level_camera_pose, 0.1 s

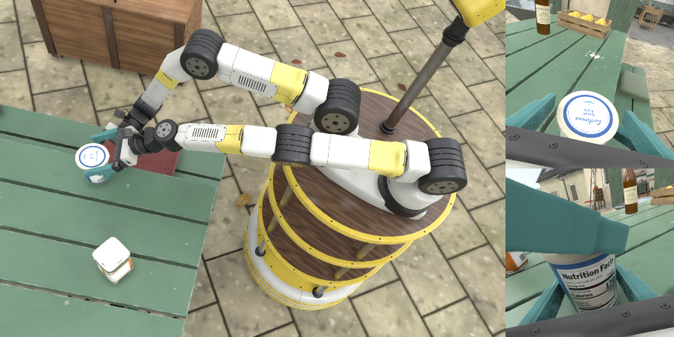R -307 1202 681, -52 27 -81, -84 0 54, 79. L -304 1125 681, -88 48 -3, -3 0 100, 110. Camera 1244, 13 85 51, 99 -16 0
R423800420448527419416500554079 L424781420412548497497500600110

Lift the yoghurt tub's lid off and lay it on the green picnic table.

R423800420448526419416500554073 L424781420412548497496500600094
